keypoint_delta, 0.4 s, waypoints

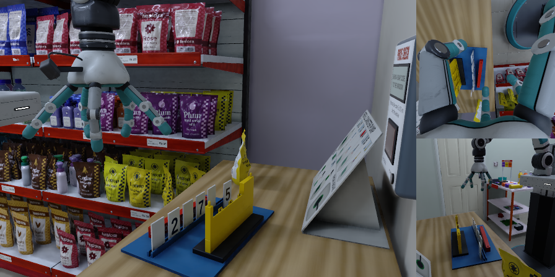R -190 121 571, 0 100 0, -15 0 99, 102, tips 0 -64 147, 113 -37 129, 33 46 147, -33 46 147, -113 -37 129. Base. Camera 380, 0 22 98, 100 0 0

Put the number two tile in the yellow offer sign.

R537545524520500539481500461t500514500i501500500m489485500r511485500l499500500
